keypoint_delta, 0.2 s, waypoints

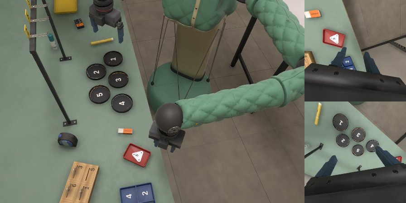R -152 715 777, 0 100 0, 88 0 -48, 110. L 75 854 360, 0 100 0, 94 0 -35, 50. Camera 1853, 3 84 54, 100 -4 0

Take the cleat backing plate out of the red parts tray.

R500500500501499499501499499 L461533507501499502499499497
